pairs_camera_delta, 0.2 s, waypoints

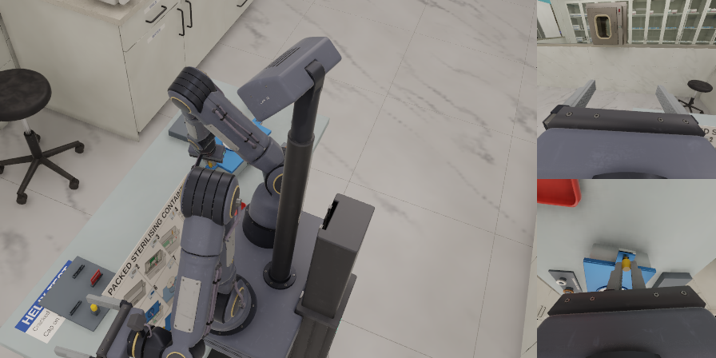R -196 -59 1789, 2 32 95, -97 -22 9, 14. L -376 288 1041, -97 -19 18, 26 -66 71, 110. Base. Camera 1421, 6 -64 -76

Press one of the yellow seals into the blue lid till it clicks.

R: position x=+1 y=+6 z=+7 grip=-14 | L: position x=+0 y=+0 z=+0 | base forward=+0 left=+0 turn_left=+0.0
